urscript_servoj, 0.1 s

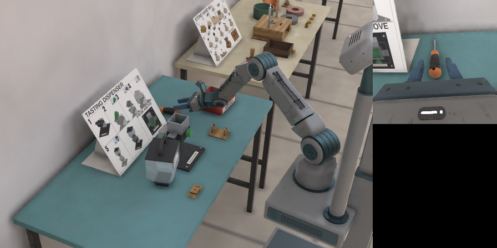R joints 20 53 -1 91 -49 -41 -151, 789 -153 822, 91 19 -37, 21 -98 0, 49. Torso joints 419. Base. Camera -285 1510 2092, 43 -70 -57, -85 -53 0
servoj([0.3454, 0.9253, -0.0131, 1.5933, -0.8627, -0.7123, -2.6375])
rq_move(140)
set_torso([0.419])
set_base([0.000, 0.000, 0.0000])

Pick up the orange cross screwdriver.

servoj([0.3346, 0.9469, -0.0162, 1.5763, -0.8365, -0.7089, -2.6507])
set_base([0.000, 0.000, 0.0002])
